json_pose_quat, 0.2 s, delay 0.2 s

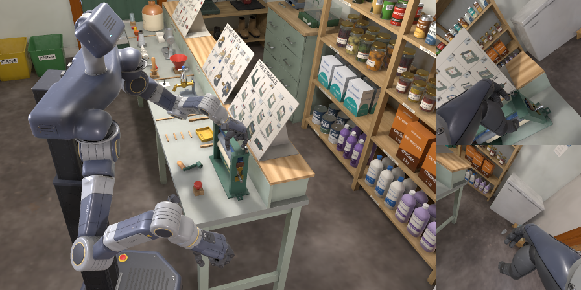R 429 -443 322, 0 0 -100, 97 26 1, 40, tips 15 20 124, 23 74 125, 6 75 125, -10 40 66, -21 39 59. L 489 171 252, 0 0 -100, -93 -37 0, 30, tips 15 -14 125, 15 -75 125, 7 -44 74, -10 -41 66, -21 -39 59. Base. Camera 462 -1120 1243, -3 79 -61, 100 5 2
{"right": {"position": [0.429, -0.443, 0.322], "rotation": [0.001, 0.609, 0.793, 0.003], "gripper": 0.040, "thumb": [0.015, 0.020, 0.124], "index": [0.023, 0.074, 0.125], "middle": [0.006, 0.075, 0.125], "ring": [-0.010, 0.040, 0.066], "little": [-0.021, 0.039, 0.059]}, "left": {"position": [0.489, 0.171, 0.252], "rotation": [0.000, -0.826, 0.563, 0.002], "gripper": 0.030, "thumb": [0.015, -0.014, 0.125], "index": [0.015, -0.075, 0.125], "middle": [0.007, -0.044, 0.074], "ring": [-0.010, -0.041, 0.066], "little": [-0.021, -0.039, 0.059]}, "base": [0.000, 0.000, 0.000]}

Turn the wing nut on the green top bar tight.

{"right": {"position": [0.430, -0.442, 0.322], "rotation": [0.001, 0.609, 0.793, 0.002], "index": [0.023, 0.075, 0.125], "little": [-0.022, 0.039, 0.059]}, "left": {"position": [0.510, 0.165, 0.252], "rotation": [0.000, -0.830, 0.558, 0.003], "gripper": 0.035, "index": [0.014, -0.083, 0.125], "middle": [0.007, -0.044, 0.073], "ring": [-0.010, -0.041, 0.065], "little": [-0.022, -0.039, 0.058]}}
